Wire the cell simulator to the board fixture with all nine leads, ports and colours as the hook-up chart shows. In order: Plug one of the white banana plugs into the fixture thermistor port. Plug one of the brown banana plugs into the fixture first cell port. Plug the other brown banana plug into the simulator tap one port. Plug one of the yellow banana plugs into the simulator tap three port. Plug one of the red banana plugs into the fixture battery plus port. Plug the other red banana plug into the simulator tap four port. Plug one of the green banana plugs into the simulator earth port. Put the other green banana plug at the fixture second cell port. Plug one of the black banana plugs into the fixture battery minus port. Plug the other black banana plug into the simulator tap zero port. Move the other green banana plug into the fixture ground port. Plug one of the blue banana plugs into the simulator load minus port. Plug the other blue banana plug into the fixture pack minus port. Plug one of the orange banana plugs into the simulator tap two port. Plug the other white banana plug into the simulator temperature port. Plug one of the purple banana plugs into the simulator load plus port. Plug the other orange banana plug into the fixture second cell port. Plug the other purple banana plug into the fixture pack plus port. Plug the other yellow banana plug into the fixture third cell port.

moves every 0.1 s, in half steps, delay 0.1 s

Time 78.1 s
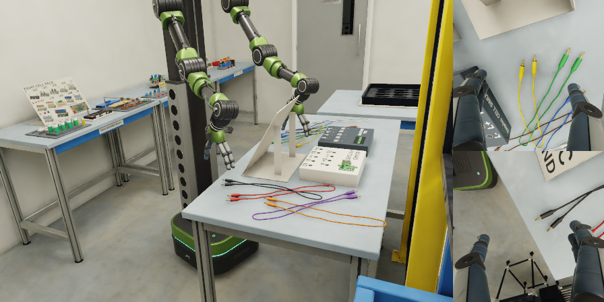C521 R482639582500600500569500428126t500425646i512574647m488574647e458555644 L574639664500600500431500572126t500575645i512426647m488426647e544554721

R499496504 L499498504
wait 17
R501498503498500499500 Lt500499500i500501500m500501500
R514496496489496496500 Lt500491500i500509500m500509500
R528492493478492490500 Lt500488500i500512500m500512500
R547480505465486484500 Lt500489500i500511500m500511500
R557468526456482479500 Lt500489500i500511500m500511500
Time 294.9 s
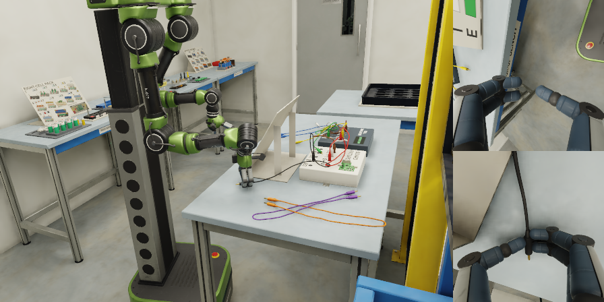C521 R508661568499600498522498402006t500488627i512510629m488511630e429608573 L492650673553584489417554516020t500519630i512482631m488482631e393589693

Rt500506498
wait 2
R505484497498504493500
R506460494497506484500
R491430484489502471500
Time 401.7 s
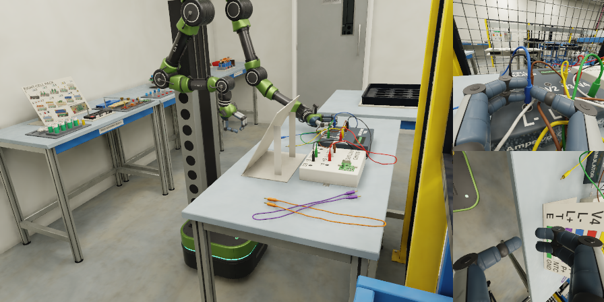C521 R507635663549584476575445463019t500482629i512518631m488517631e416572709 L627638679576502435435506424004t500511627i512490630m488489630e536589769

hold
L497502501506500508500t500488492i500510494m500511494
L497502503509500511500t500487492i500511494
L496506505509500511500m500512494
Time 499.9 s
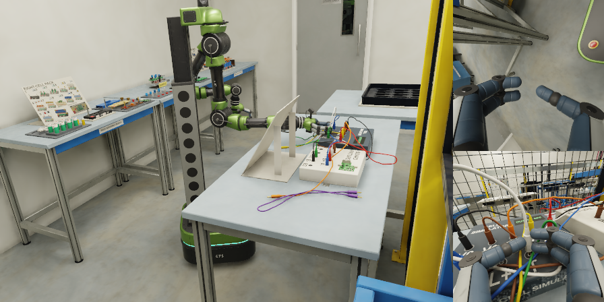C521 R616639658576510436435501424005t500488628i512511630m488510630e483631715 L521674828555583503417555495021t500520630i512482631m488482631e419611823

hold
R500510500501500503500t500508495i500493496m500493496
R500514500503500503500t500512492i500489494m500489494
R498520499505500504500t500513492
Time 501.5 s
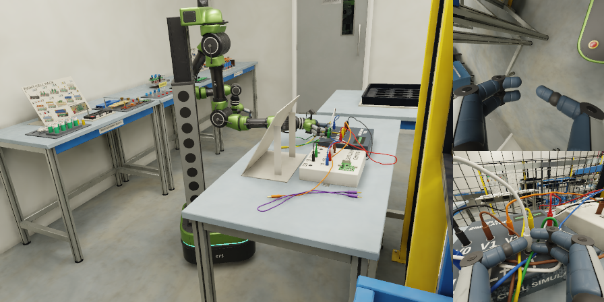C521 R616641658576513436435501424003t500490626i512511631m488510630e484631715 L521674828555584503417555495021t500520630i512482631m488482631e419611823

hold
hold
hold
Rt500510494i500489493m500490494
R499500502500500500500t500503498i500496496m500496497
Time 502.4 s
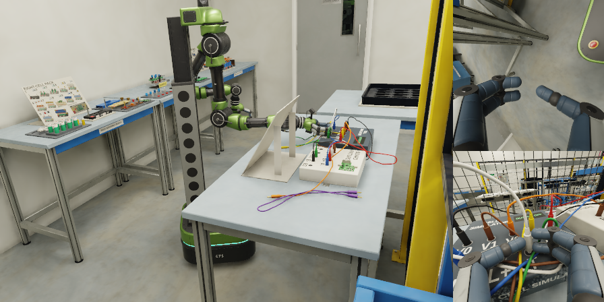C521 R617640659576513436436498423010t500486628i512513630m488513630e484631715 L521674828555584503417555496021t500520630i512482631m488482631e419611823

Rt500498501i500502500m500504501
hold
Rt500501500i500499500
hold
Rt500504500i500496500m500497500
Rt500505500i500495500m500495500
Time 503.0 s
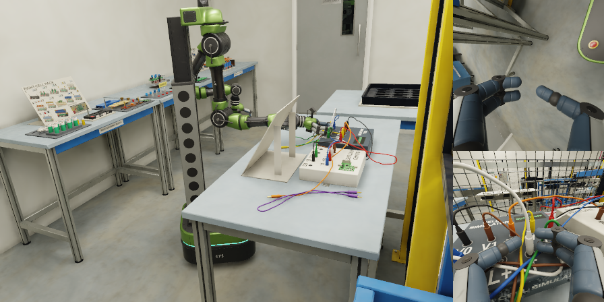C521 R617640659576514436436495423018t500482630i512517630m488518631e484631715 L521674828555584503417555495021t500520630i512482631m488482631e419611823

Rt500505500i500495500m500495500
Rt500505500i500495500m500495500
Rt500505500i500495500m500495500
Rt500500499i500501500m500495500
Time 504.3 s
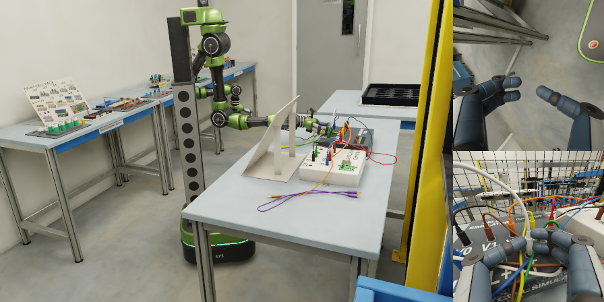C521 R617640659576513436436496423004t500490629i512510630m488512631e484631715 L521674828555584503417555496021t500520630i512482631m488482631e419611823

R497516501
R499522502500500500500t500515490
R499526502
R500526500
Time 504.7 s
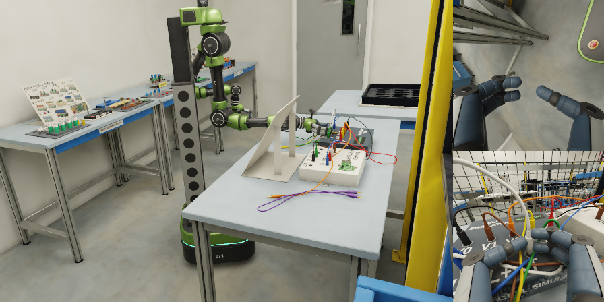C521 R617640659576511436436496423004t500490628i512511631m488512631e484630715 L521674828555583503417555495021t500520630i512482631m488482631e419611823

hold
hold
hold
R500510500
R500504500
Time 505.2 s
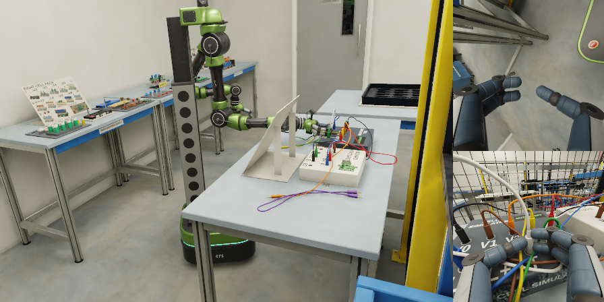C521 R617641659576511436436496424004t500490628i512511631m488512631e484630715 L521674828555583503417555495021t500520630i512482631m488482631e419611823

R500500500
R500496500
hold
hold
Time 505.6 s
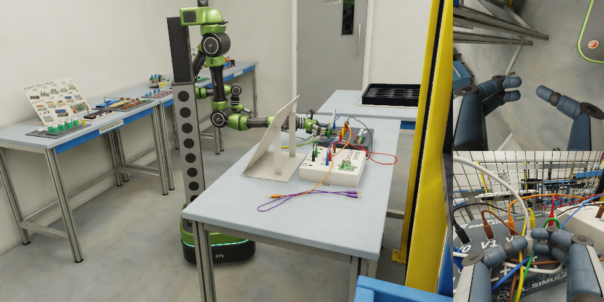C521 R617641659576512436436496423004t500490628i512511631m488512631e484631715 L521674828555584503417555495021t500520630i512482631m488482631e419611823

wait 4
R500496500
hold
hold
R498498499t500514490 Lt500499500i500501500
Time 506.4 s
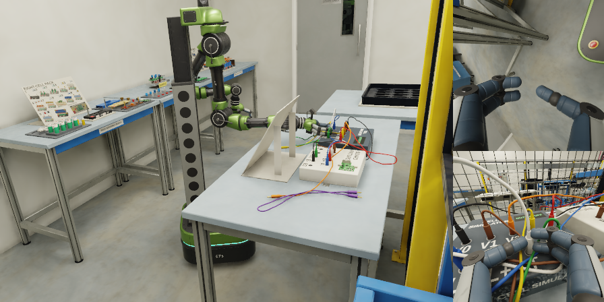C521 R617641659576512436436496423004t500490628i512511631m488512631e484631715 L521674828555584503417555496021t500520630i512482631m488482631e419611823

R498502499t500509494i500492495m500492495 Lm500501500
Rt500499498i500501498m500500498
R497498503t500492501i500507500m500505500 L504498501
R482490515t500491501i500507500m500506500 L523492506501504496500
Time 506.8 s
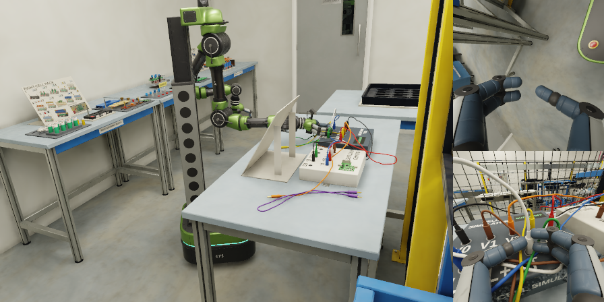C521 R617641659576512436436496423005t500489628i512511631m488512631e484630715 L521674828555584503417555495019t500519630i512482631m488482631e419611823

R468478533500498500500t500491502i500507501m500506501 L551484513504508493500
R460460560494492506500t500496501i500503500m500505500 L587476525508514490500
R463440585487484513500m500501500 L614470537511518487500
R463434604481476519500t500501500 L631466551511522485500
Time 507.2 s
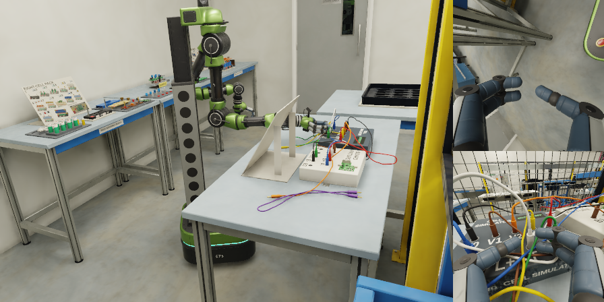C521 R613638663577512437437495423021t500480630i512519631m488519631e479630717 L529672830558582503418558500019t500519630i512483631m488483630e425615821

R459440609475470523500 L636462561516522484500
R450454610471466528500m500499500 L632458570517522487500
R441468607471462530500 L628454577519520487500
R430484601468460531500 L621450585520520492500
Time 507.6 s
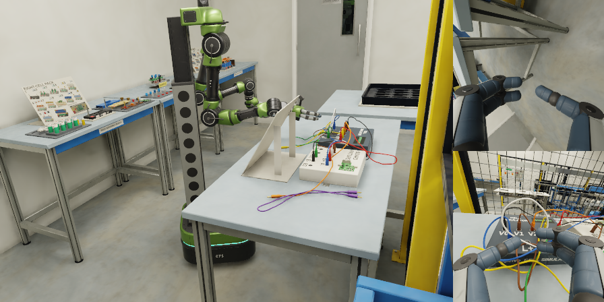C521 R606628682584515448452477415020t500481629i512518630m488519631e469629719 L552665839565576501425564516019t500519630i512483631m488483630e445625819

R424496593468458533500 L616446592522518493500
R419508584467456535500 L610444599521518494500
R416516579467456535500 L606442604522516497500
R414524572467456535500 L599440607522516499500
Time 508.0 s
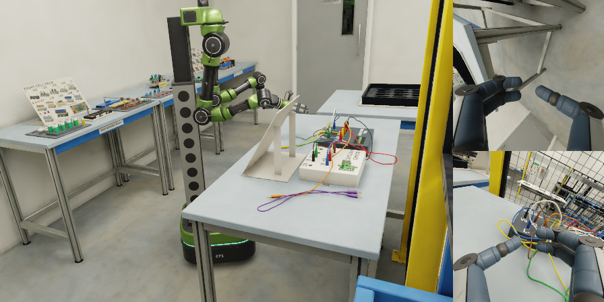C521 R594626699591524465479453414020t500481629i512518630m488518631e458627721 L573657855568573502430564532019t500519630i512483631m488483630e469630823

R412530567465454535500 L596438611523514501500
R412536561464454536500 L590438615522512503500
R410542554466454537500 L585436616521512505500
R410548548466456537500 L580434618523512508500
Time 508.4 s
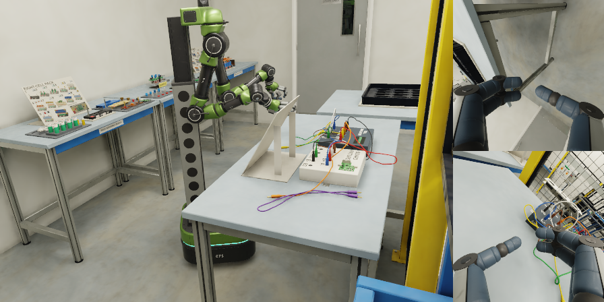C521 R579631711591538483513435425020t500481629i512518630m488518631e449624721 L590646874568573504434559546019t500519630i512483631m488483630e491629832

R407552542466456537500 L577434621522512510500
R407556536467456535500 L577432621521510512500
R407562532467456535500 L575432622521510512500
R407568525467456535500 L575430622521510513500
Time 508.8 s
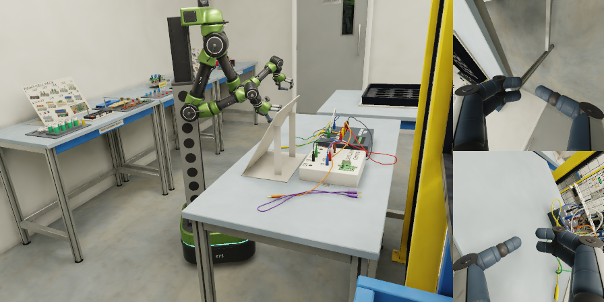C521 R563640719584555496544428447020t500481629i512518630m488518631e441620719 L604636896565576509435549558019t500519630i512483631m488483630e511622844

R407572519467458535500 L573430622521512518500
R406578510469460534500 L575426621520512522500
R404582501470462532500 L574426618521514524500
R410586493473464529500 L575422616521516526500
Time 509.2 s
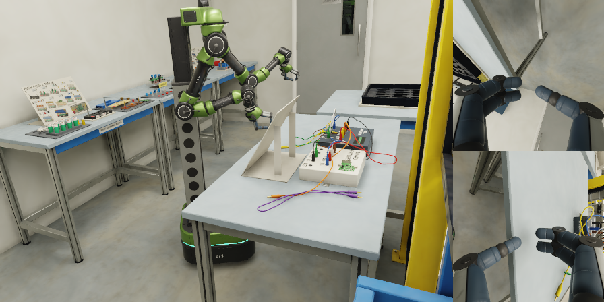C521 R547653723571570503569432475020t500481629i512518630m488518631e434617714 L617624917557581513435535568019t500519630i512483631m488483630e529608857

R415586482476468526500 L572418611521520530500
R431578474480476521500 L566416598521522532500
R446566473484482516500 L555420580520522534500
R467542480 L540430556518522529500
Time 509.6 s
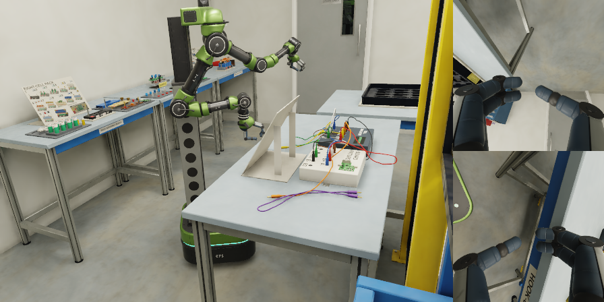C521 R532668721558581505581442500020t500481629i512518630m488518631e428612710 L630611938544588517439515578019t500519630i512483631m488483630e546583869

L526444534513518523500
L512464515509512516500
hold
hold
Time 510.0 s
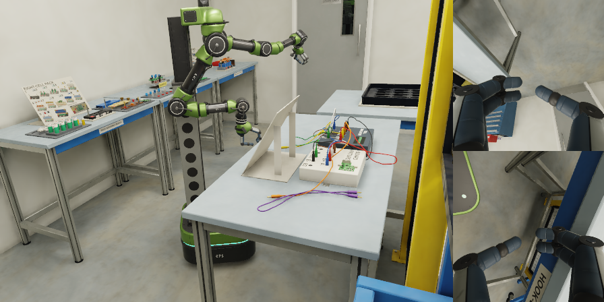C521 R528673719555584504583445506020t500481629i512518630m488518631e426611712 L635601946531593520447499585019t500519630i512483631m488483630e554560874

hold
hold
hold
R499500497
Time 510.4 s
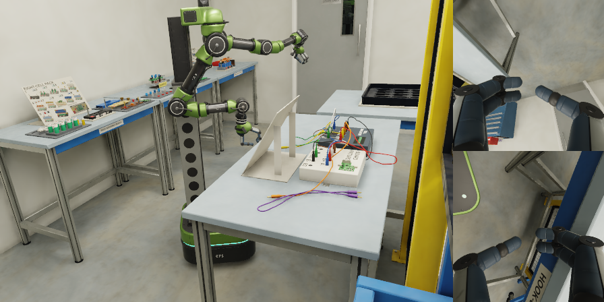C521 R528673719555584504583445506020t500481629i512518630m488518631e426611711 L635601946530593521448498585019t500519630i512483631m488483630e555559874

R499502496
hold
L499496497
hold
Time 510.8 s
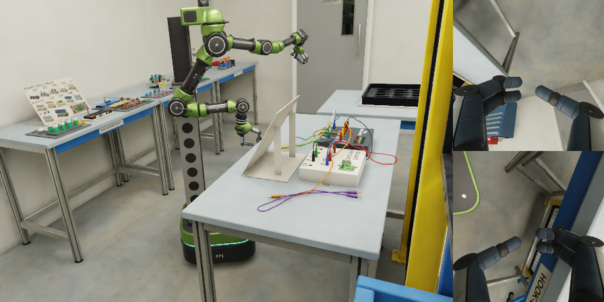C521 R528674718555584504583445506020t500481629i512518630m488518631e426611712 L635601946530593521448498585019t500519630i512483631m488483630e554559874

hold
hold
hold
B498495496
B496487490
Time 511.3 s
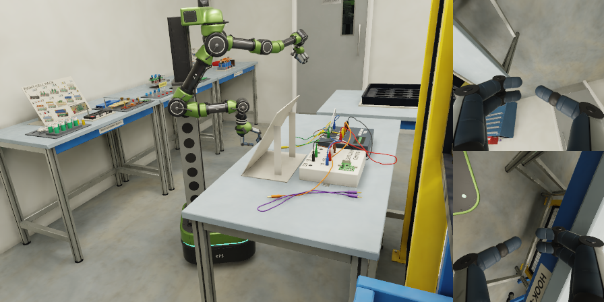C521 R528674718555584504583445506020t500481629i512518630m488518631e426611712 L636601946530593521448498585019t500519630i512483631m488483630e555559874

B492477482
B489468475
B486459468
L492492491 B483451463
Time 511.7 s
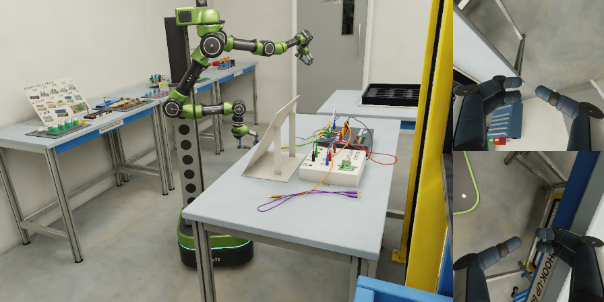C521 R522674704555584500584445501020t500481629i512518630m488518631e421611706 L643601925532593519453498588019t500519630i512483631m488483630e557559860

B480445458
B478441454
B477438450
B476435448
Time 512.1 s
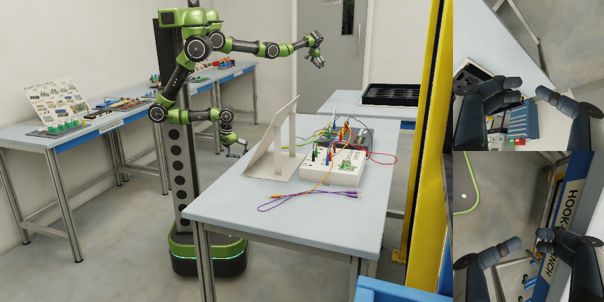C521 R505674672554584494583445490020t500481629i512518630m488518631e406611688 L653600876534593515464498593019t500519630i512483631m488483630e560559825

B475433448
B476434448
B476436449
B478439452
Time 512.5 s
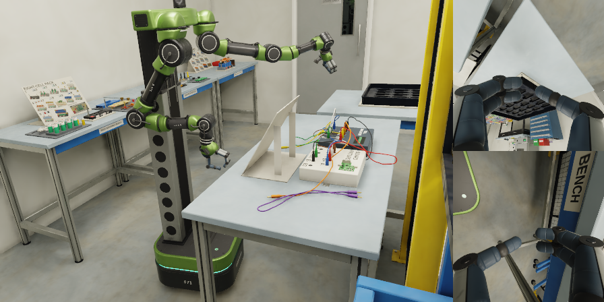C521 R481674638553584485580445477020t500481629i512518630m488518631e385611669 L658600817536593510479498598019t500519630i512483631m488483630e558559781

B479444456
B482450461
B485457466
L499502504498500499500 B488464472
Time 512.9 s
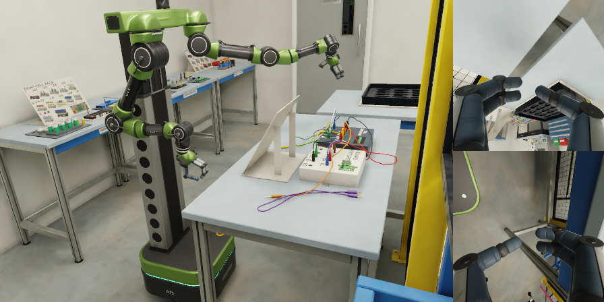C521 R456674613551584479577445467020t500481629i512518630m488518631e365611655 L654600769537593506491497600019t500519630i512483631m488483630e551559744

L501502504 B491473479
B494483487
B498492494
B502495495
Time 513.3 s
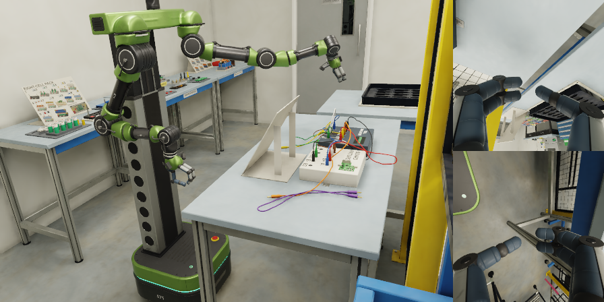C521 R445674603550584477575445463020t500481629i512518630m488518631e354611649 L651600747537593503497498600019t500519630i512483631m488483630e546559726

R501498504 B507490491
B512482484
B517473478
B521464471
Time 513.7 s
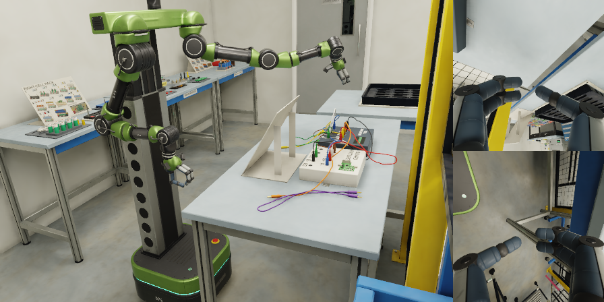C521 R444673598549583474574445461020t500481629i512518630m488518631e354611646 L655601736537593501500499600019t500519630i512483631m488483630e547559718

B525457465
B528451460
B531447456
B532443452
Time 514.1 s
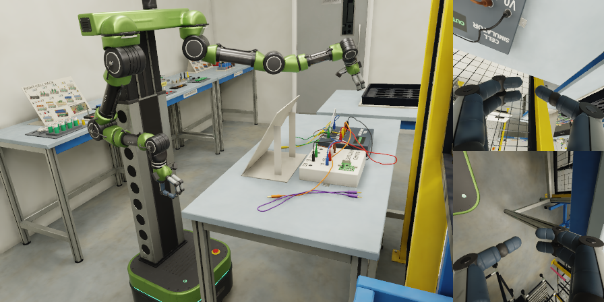C521 R435674572546584469569445453020t500481629i512518630m488518631e352611632 L660600686537593498511498599019t500519630i512483631m488483630e551559684

B534440450
B535438449
B535438449
B534440449
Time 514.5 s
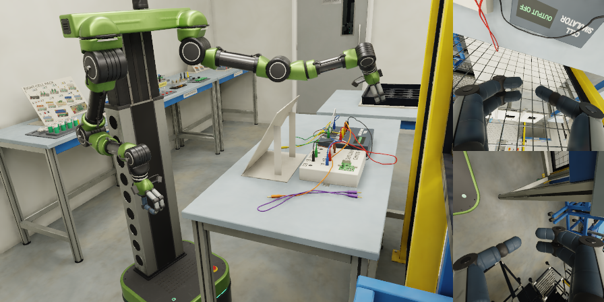C521 R420674541541584463562445444020t500481629i512518630m488518631e346611613 L659600621536593492525498597019t500519630i512483631m488483630e551559635

B533442452
R497498503500500500500 B531446455
B529450459
B526456463
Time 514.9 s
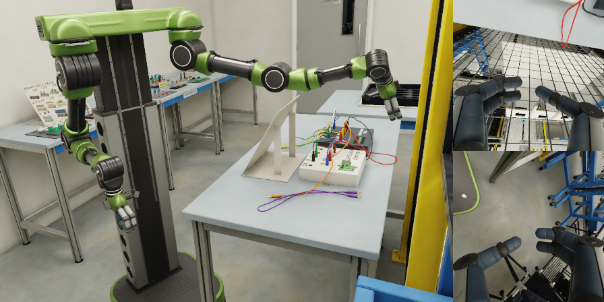C521 R401674513535584458553445435020t500481629i512518630m488518631e337611595 L648600559535593488538498592019t500519630i512483631m488483630e544559588

B522463468
B518470474
B513478482
B508487489
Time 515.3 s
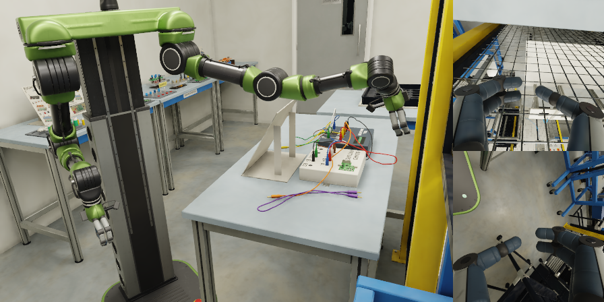C521 R387674497531584455547445431020t500481629i512518630m488518631e331611583 L638600521534593485546498589019t500519630i512483631m488483630e535559557

hold
hold
hold
hold
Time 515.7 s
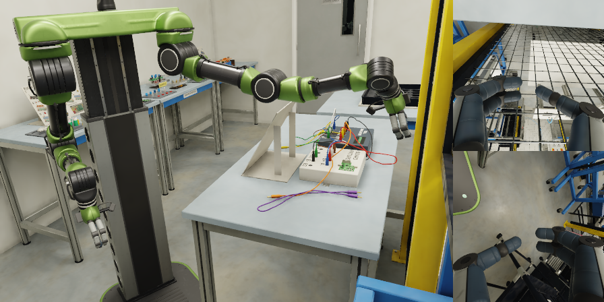C521 R385674496531584455547445430020t500481629i512518630m488518631e329611581 L636600517533593484547498588019t500519630i512483631m488483630e533559551

hold
R497502497
hold
hold
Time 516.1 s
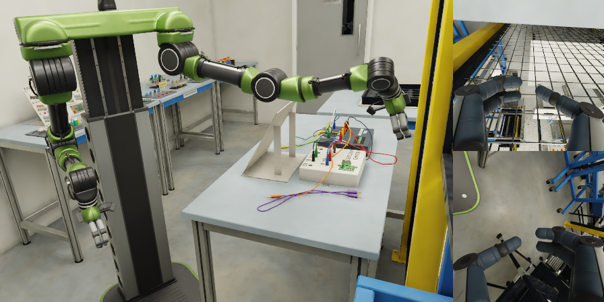C521 R385674495531584455547445430020t500481629i512518630m488518631e329611581 L636600517533593484547498588019t500519630i512483631m488483630e533559551

hold
hold
hold
hold
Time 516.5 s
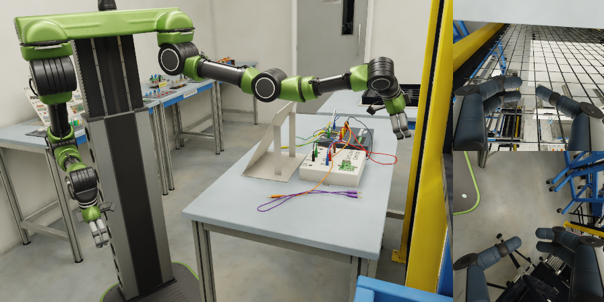C521 R385674496531584455547445430020t500481629i512518630m488518631e329611581 L636601517533593484547498588019t500519630i512483631m488483630e533559551

L493500502
L481516506503500505500
L462536512507500511500
L440562520511500523500
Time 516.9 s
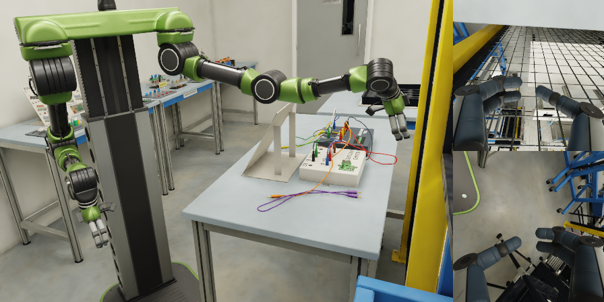C521 R385674496531584455547445430020t500481629i512518630m488518631e329611581 L635602517532593485547498588019t500519630i512483631m488483630e533560551

L422584524517502531500
L411600527521502539500
L406608529521502537500
L401614532514500526500
